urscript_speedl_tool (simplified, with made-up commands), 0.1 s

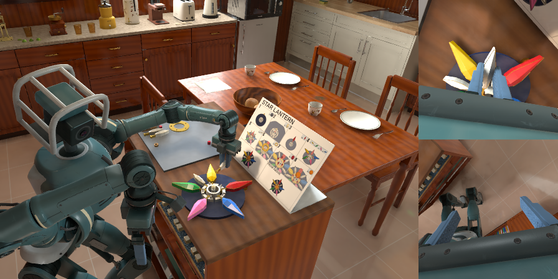R -133 632 529, 0 100 0, -1 0 -100, 110. L 85 829 1082, -1 100 1, 81 1 -59, 17. Base. Camera 911, 1 55 83, 100 -2 0

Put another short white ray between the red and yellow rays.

right: speedl(in_tool([0.000, 0.000, 0.000, 0.00, 0.00, 0.00]), a=5)
right: rq_move(0)
left: speedl(in_tool([-0.066, 0.051, 0.018, 0.03, 0.02, -0.19]), a=5)
left: rq_move(255)
set_base([0.000, 0.000, 0.00])
